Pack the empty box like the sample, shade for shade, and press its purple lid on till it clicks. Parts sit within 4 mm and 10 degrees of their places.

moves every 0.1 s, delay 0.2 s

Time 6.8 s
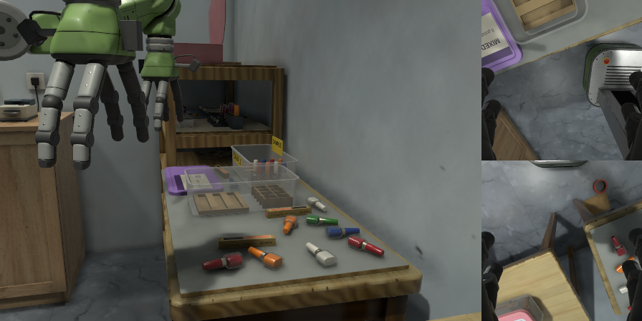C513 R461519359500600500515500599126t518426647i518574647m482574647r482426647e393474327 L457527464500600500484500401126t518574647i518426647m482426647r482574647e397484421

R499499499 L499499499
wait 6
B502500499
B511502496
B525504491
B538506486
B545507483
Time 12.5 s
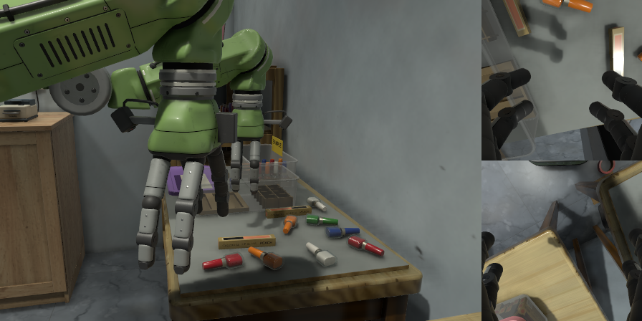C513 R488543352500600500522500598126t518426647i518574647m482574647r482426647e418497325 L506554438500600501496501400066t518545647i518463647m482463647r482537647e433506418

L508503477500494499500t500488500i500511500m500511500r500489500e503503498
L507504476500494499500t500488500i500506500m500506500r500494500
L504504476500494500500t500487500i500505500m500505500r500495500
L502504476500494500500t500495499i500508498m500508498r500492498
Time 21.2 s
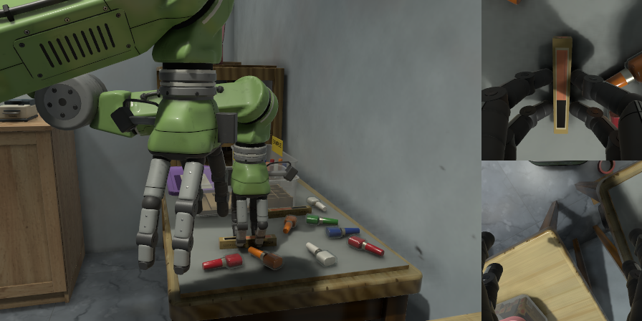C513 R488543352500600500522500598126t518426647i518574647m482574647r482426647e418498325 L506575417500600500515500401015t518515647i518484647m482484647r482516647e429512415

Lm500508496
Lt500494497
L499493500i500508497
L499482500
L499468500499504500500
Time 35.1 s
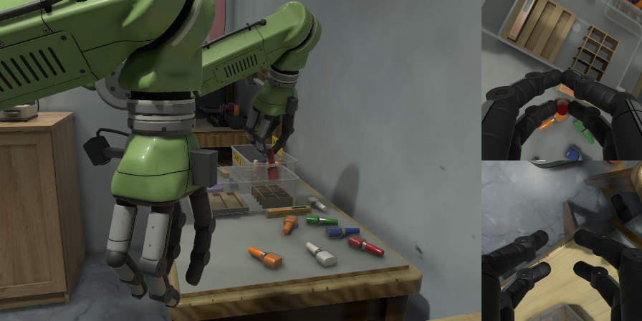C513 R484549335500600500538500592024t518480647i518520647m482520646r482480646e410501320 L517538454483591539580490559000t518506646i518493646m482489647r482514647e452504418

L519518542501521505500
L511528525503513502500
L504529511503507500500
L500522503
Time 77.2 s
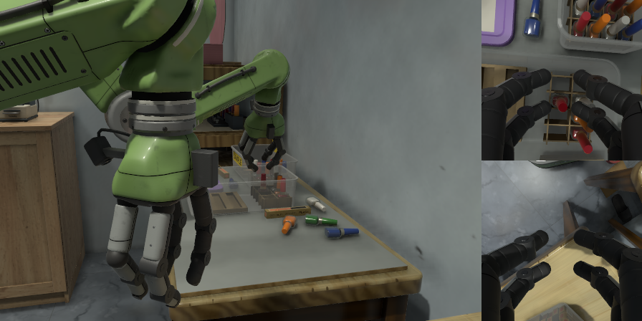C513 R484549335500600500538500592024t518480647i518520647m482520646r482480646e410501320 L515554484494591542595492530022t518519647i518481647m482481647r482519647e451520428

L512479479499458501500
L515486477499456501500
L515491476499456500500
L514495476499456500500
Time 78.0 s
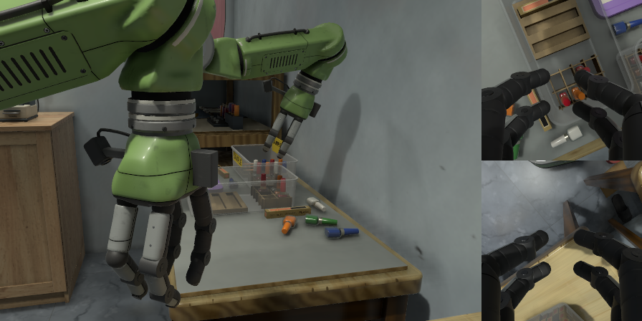C513 R484549335500600500538500592024t518480647i518520647m482520646r482480646e410501320 L524542467460591510511494599023t518519647i518480647m482480647r482520647e475488433

L515499478499456499500e510488510
L515499479500456499500e504497508
L516499480500456499500e499503506
L517499481500455498500e494505503
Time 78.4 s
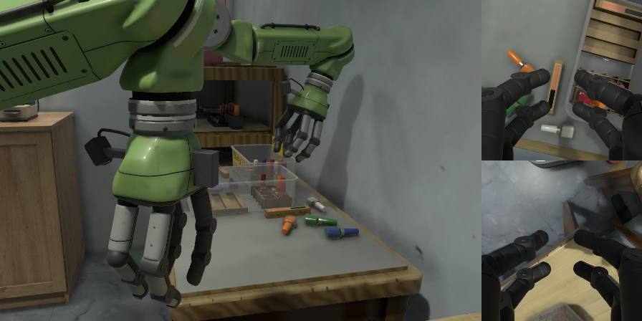C513 R484549335500600500538500592024t518480647i518520647m482520646r482480646e410501320 L531543456465592481443495582023t518519647i518480647m482480647r482520647e482477439

L517499481500455498500e489510500
L516499481500456498500e486512497
L516500482500456499500e483513493
L517499482500456499500e482513490
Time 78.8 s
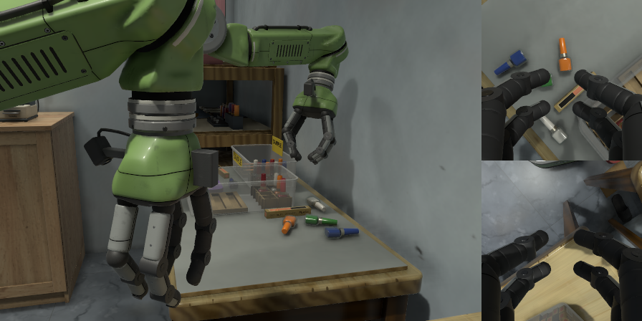C513 R484549335500600500538500592024t518480647i518520647m482520646r482480646e410501320 L538543448482592466408496539023t518519647i518480647m482480647r482520647e479479439

L518500482500456499500
L518500482500456498500
L518500483501456498500
L518501483501456499500
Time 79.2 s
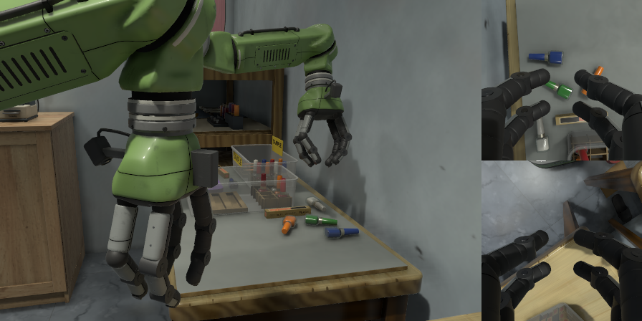C513 R484549335500600500538500592024t518480647i518520647m482520646r482480646e410501320 L546543440506592462403497476023t518519647i518480647m482480647r482520647e472485435

L519503483501456499500
L519508484501455499500
L518513485501455499500
L516520488501456499500
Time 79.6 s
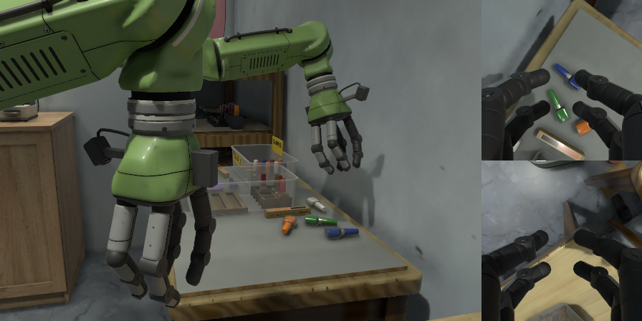C513 R484549335500600500538500592024t518480647i518520647m482520646r482480646e410501320 L555544434528593475436499423023t518519647i518480647m482480647r482520647e464489428

L514526491501457499500
L510531495501463500500
L507531498501471500500
L503528500501483500500
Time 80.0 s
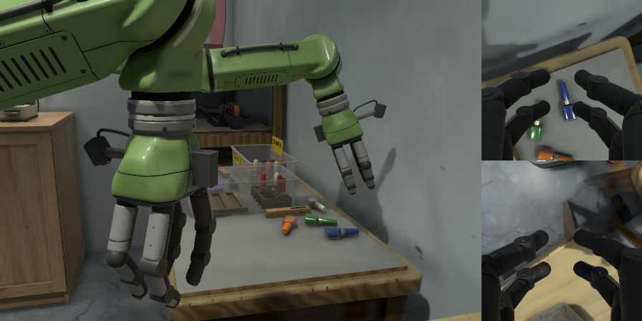C513 R484549335500600500538500592024t518480647i518520647m482520646r482480646e410501320 L562553430537593497493500400023t518519647i518480647m482480647r482520647e462493421

L501523500
L500514500
L499505500
hold
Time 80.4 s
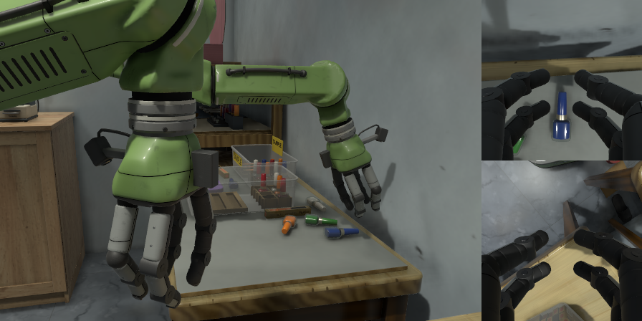C513 R484549335500600500538500592024t518480647i518520647m482520646r482480646e410501320 L564565430537593506514501401023t518519647i518480647m482480647r482520647e465496419

hold
L499504499t500498500i500502500m500502500r500498500
L500511499499500499500t500496498i500506498m500505498r500495498
L500515499t500499500i500502500m500502500r500498500
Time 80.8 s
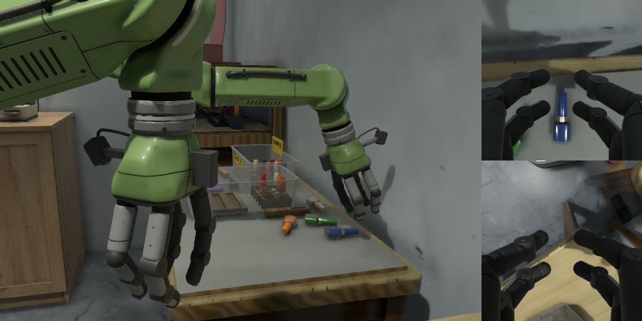C513 R484549335500600500538500592024t518480647i518520647m482520646r482480646e410501320 L564565430537593506514501401023t518519647i518480647m482480647r482520647e464496419

L501516500
L501515500
L500513500i500499500
L500509499
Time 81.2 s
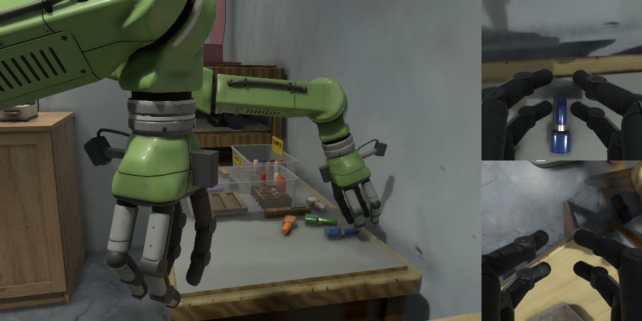C513 R484549335500600500538500592024t518480647i518520647m482520646r482480646e410501320 L565572430537593505514500401019t518518647i518483647m482482647r482518646e466498419

L500505499
hold
hold
hold
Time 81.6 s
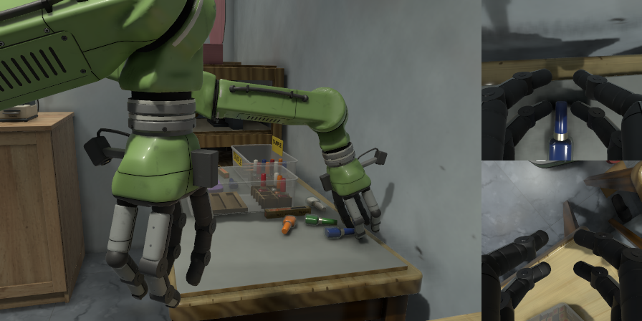C513 R484549335500600500538500592024t518480647i518520647m482520646r482480646e410501320 L565575430538593505514500401020t518518647i518482647m482482647r482518647e467499419

L499500500t500496500i500503500m500503500r500497500
L498499500500499501500t500494500i500505500m500505500r500495500
Lt500494500i500505500
L499499500500500500500t500494500i500505500m500505500r500495500
Lt500494500i500505500m500505500r500495500
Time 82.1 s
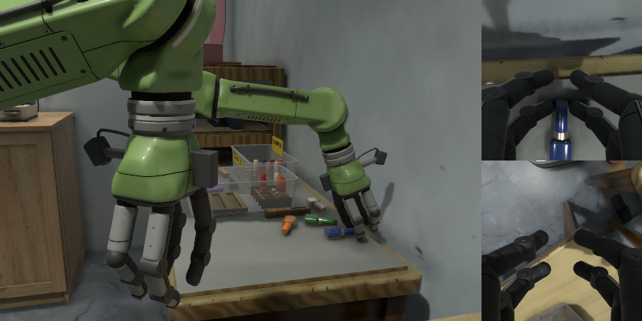C513 R484549335500600500538500592024t518480647i518520647m482520646r482480646e410501320 L565575430537593505515500401013t518514647i518485647m482485647r482515647e467499419

Lt500494500i500505500m500503500r500498500
Lt500494500i500505500m500500499r500500499
Li500506500m500500499r500500499
Lt500499499i500502499m500504499r500496499
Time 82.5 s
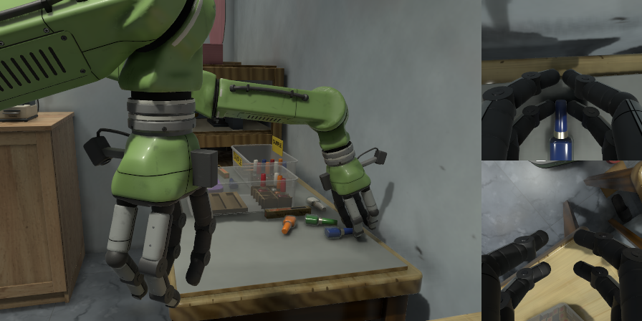C513 R484549335500600500538500592024t518480647i518520647m482520646r482480646e410501320 L565575430537593505514500401000t518507647i518491647m482486647r482513647e467499419

hold
L499496499
L498494499500500501500m500504499
L497489499500500503500
L495486499499500505500
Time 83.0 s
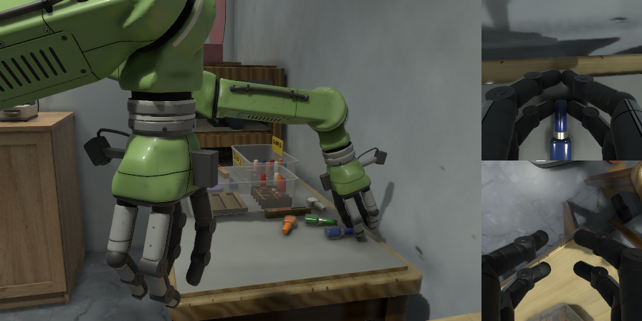C513 R484549335500600500538500592024t518480647i518520647m482520646r482480646e410501320 L565575430537593505514500401000t518506647i518492647m482487647r482513647e467499419

L493484499498500510500
L491483499497500514500
L489484498497500517500e525479504
L487486497497500518500e525482504
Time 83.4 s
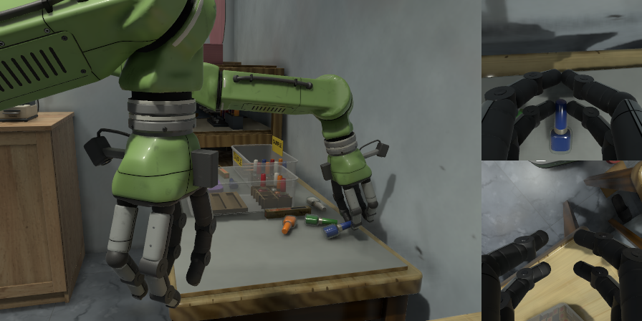C513 R484549335500600500538500592024t518480647i518520647m482520646r482480646e410501320 L563570430529596504514500401000t518506647i518492646m482487647r482513647e469495419

L486489497497500516500
L487492497497500512500
L491496498499500507500
L496498499500500503500
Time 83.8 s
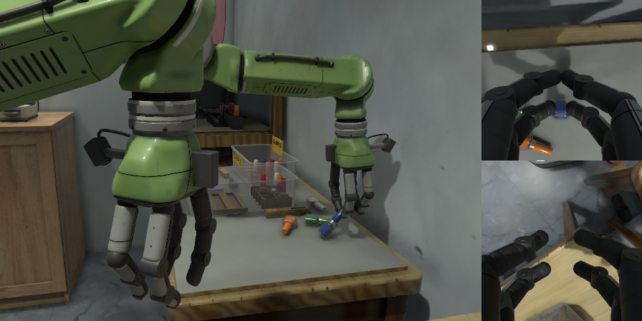C513 R484549335500600500538500592024t518480647i518520647m482520646r482480646e410501320 L557564429504600501514500401000t518506647i518492646m482487647r482512647e479486421

hold
hold
hold
hold
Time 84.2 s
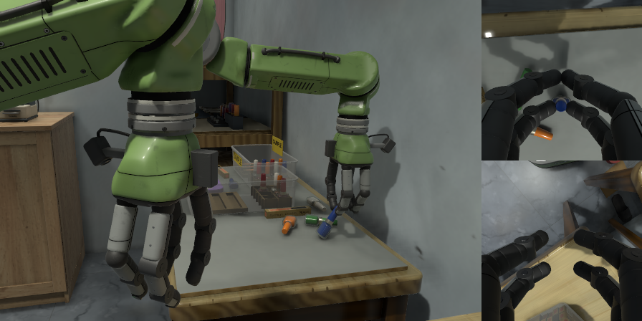C513 R484549335500600500538500592024t518480647i518520647m482520646r482480646e410501320 L555564428500600500514500401000t518506647i518492646m482487647r482512647e480485421

hold
L499500500
hold
hold
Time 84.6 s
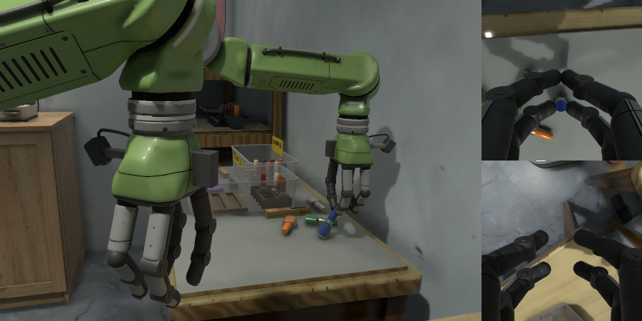C513 R484549335500600500538500592024t518480647i518520647m482520646r482480646e410501320 L555564428500600500514500401000t518506647i518492646m482487647r482512647e480485421

hold
Lt500496498i500506498m500508497r500492497
L498497499t500493497i500510496m500513495r500487495
L498487499t500491496i500513494m500515494r500485494
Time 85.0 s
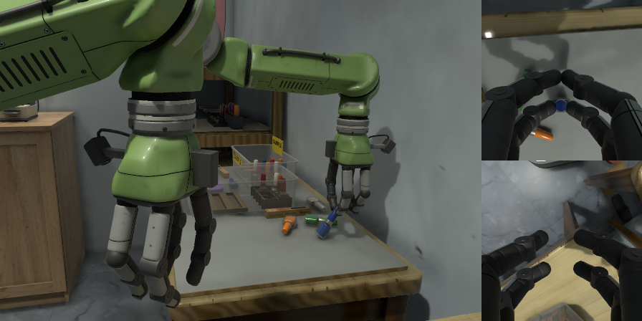C513 R484549335500600500538500592024t518480647i518520647m482520646r482480646e410501320 L555564429500600500514500401000t518506646i518492646m482487647r482512647e480485421

L497476499t500497499i500503498m500506498r500494498
L496462499500504498500
L494452499500509497500
L490443506500517494500t500498499
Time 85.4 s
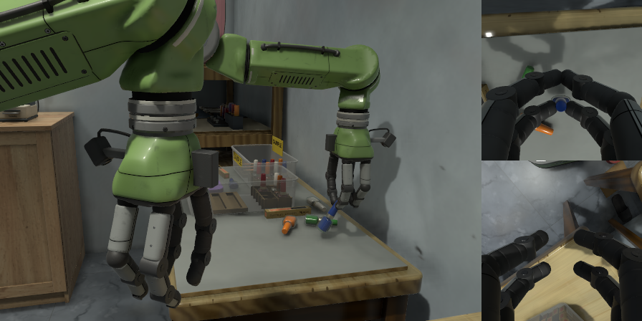C513 R484549335500600500538500592024t518480647i518520647m482520646r482480646e410501320 L555560429500600500514500401000t518505646i518493646m482488647r482511647e479484421

L485442516500525491500
L478455531499530489500
L473472543498532488500
L471487550496532488500
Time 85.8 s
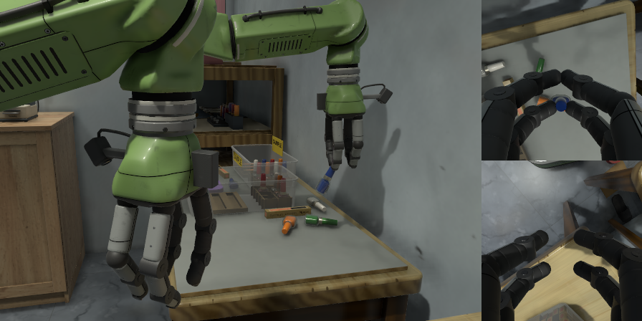C513 R484549335500600500538500592024t518480647i518520647m482520646r482480646e410501320 L551536433512599498486500401000t518505646i518492646m482488647r482511647e466479423

L472494551495532489500
L472498550494532490500
L472499550493532490500
L471499553491532491500
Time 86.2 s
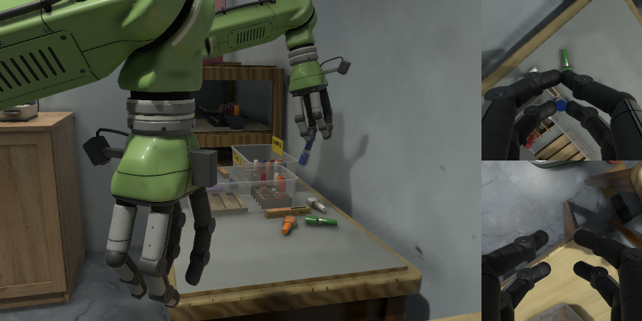C513 R484549335500600500538500592024t518480647i518520647m482520646r482480646e410501320 L541530453524596483444500417000t518505646i518492646m482488647r482511647e456482432

L471501555491532492500
L472513555491531493500
L475527549491528495500
L482537532493522497500
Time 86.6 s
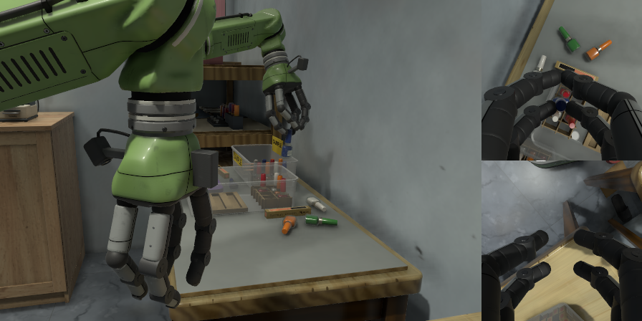C513 R484549335500600500538500592024t518480647i518520647m482520646r482480646e410501320 L531531472523590462416499446000t518505646i518492646m482488647r482511647e458480446

L491539515496514498500
L496534503499507499500
L499523498t500498499
L499512497
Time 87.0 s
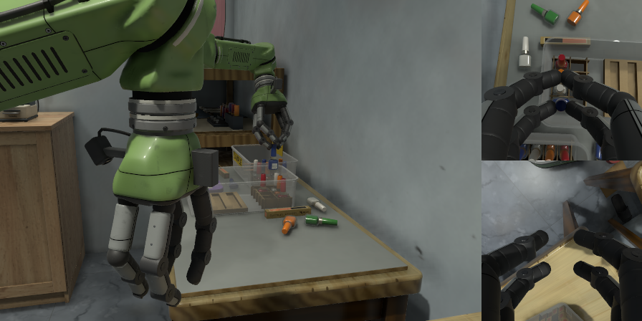C513 R484549336500600500538500592024t518480647i518520647m482520646r482480646e410501320 L524544487513583446403499476000t518505646i518492646m482488647r482511647e466479464

hold
hold
hold
L500499499500500500500
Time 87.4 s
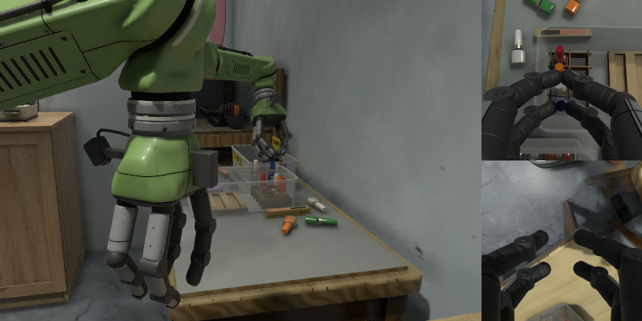C513 R484549335500600500538500592024t518480647i518520647m482520646r482480646e410501320 L524551487512583446402500478000t518505646i518492646m482488647r482511647e466482464

hold
hold
hold
L499502498501499499500
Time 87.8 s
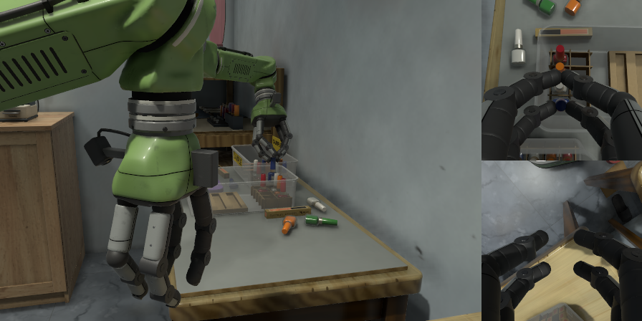C513 R484549335500600500538500592024t518480647i518520647m482520646r482480646e410501320 L524551487512583446402500478000t518505646i518492646m482488647r482511647e467482464

L498505497502498498500
Re501499500 L498507497502499497500e493515494
L497508498501500497500
L496509499501500496500
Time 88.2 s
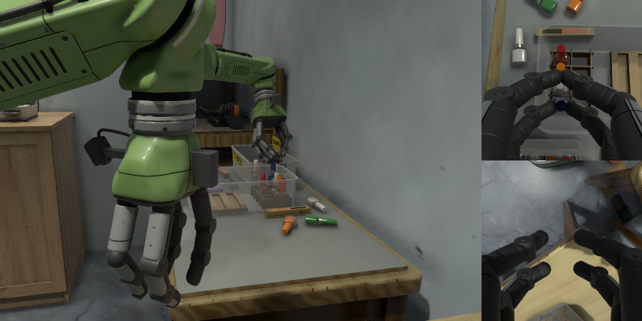C513 R484549335500600500538500592024t518480647i518520647m482520646r482480646e410501320 L524553487514584447403502476000t518505646i518492646m482488647r482511647e465486462

L495510499502500494500
L495510498502500494500
L496508498501500495500i500503499
L498504499
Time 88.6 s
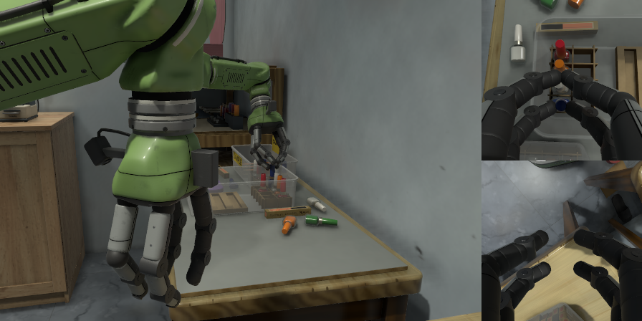C513 R484549335500600500538500592024t518480647i518520647m482520646r482480646e410501320 L523557486520583449403509477000t518505646i518492646m482488647r482511647e461492460

L498502499
hold
L499500499
hold
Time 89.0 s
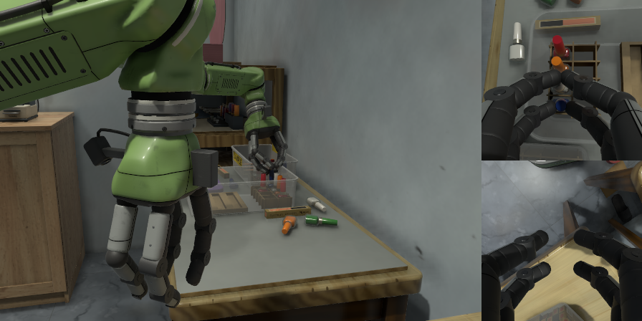C513 R484549335500600500538500592024t518480647i518520647m482520646r482480646e410501320 L523559486523583449403512477000t518505646i518492646m482488647r482511647e460493460

hold
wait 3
L499498499
hold
Li500504499
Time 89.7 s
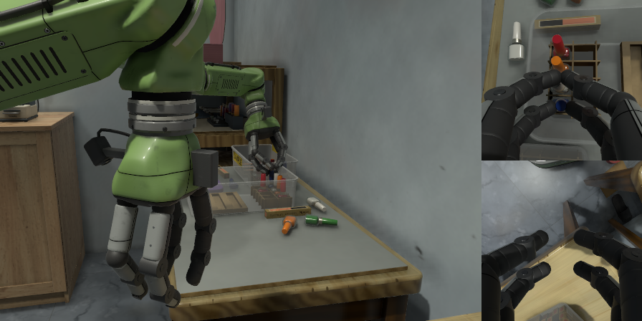C513 R484549335500600500538500592024t518480647i518520647m482520646r482480646e410501320 L523559486523583449403512477000t518505646i518492646m482488647r482511647e460493460

Lt500497499
hold
Lt500499499i500503499m500505498r500495498
L499499500t500504500i500498500m500501499r500499499
Lt500509500i500493500m500497499r500503499
Lt500510500i500491500m500496499r500505499
Lm500496500
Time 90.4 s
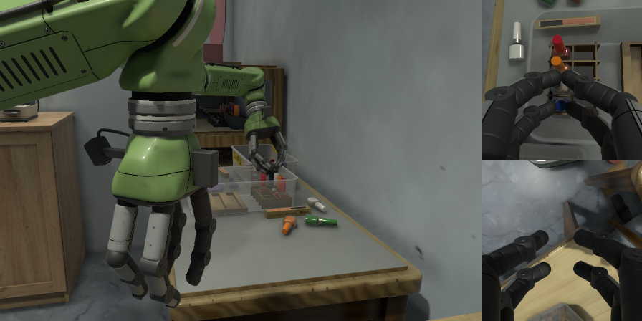C513 R484549335500600500538500592024t518480647i518520647m482520646r482480646e410501320 L523559486523583449403512477002t518509646i518491646m482487647r482513647e460493460

L499497499r500503500
hold
hold
hold
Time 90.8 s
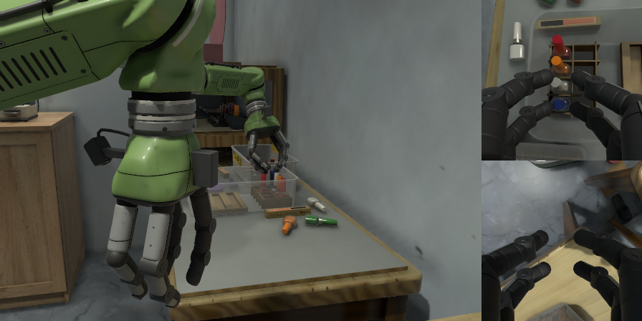C513 R484549335500600500538500592024t518480647i518520647m482520646r482480646e410501320 L523559486523583449403512477016t518516646i518484646m482483647r482516646e460493460

hold
L497489495501501500500t500504500i500497500m500497500r500504500
L497480489502502501500
L499479473505505502500
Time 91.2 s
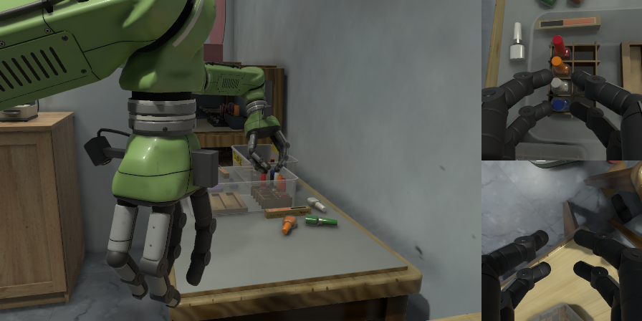C513 R484549335500600500538500592024t518480647i518520647m482520646r482480646e410501320 L523559486522583449403512477017t518516646i518483646m482483647r482516646e460493460

L502485457507509504500
L505492441510513505500i500499500
L507497433513516505500
Re500499500 L507500429514518505500e495512454
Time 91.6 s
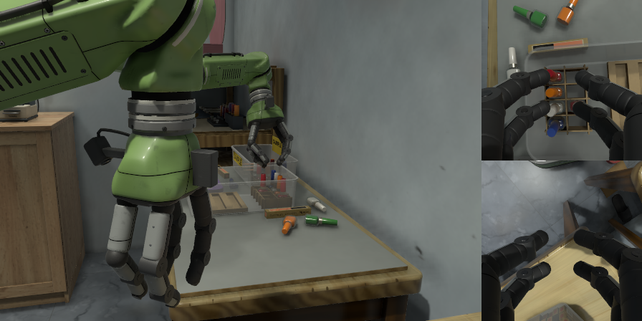C513 R484549335500600500538500592024t518480647i518520647m482520646r482480646e410501320 L522551474515588455401510487023t518520646i518481646m482480647r482520646e458493450

L507501430515519505500e495511458
L506505430515518504500
L506511433514517502500
L504521448511513501500
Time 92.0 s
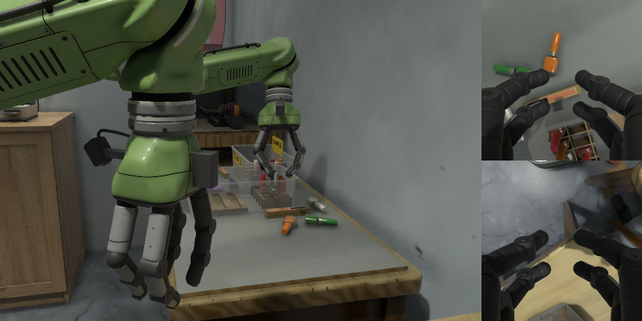C513 R484549335500600500538500592024t518480647i518520647m482520646r482480646e410501320 L524552445500596474401504514024t518520646i518480646m482480647r482520646e455497431

L502527467507509500500
L500528484503504500500
L499522494
L499512499
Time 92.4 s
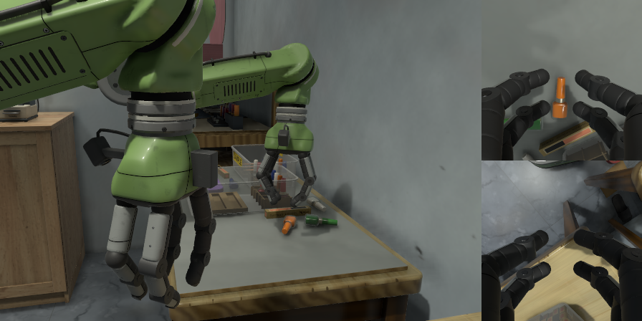C513 R484549335500600500538500592024t518480647i518520647m482520646r482480646e410501320 L525563426496599489405500531024t518520646i518480646m482480647r482520646e452503420

hold
L499499500
hold
L499500500500501500500t500498500i500502500m500502500r500498500
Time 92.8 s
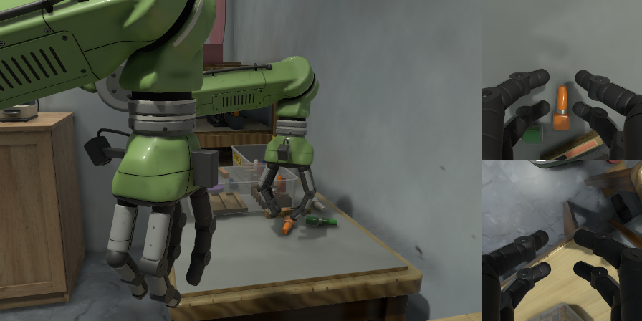C513 R484549335500600500538500592024t518480647i518520647m482520646r482480646e410501320 L525566426496599488405500531024t518520646i518480646m482480647r482520646e451504420

L498505499i500504499m500505499r500497499
L497511499t500495499i500509498m500510497r500491498
L497515499t500501500i500501500m500501500r500500501
L499516499t500497499i500504499m500504499r500496499
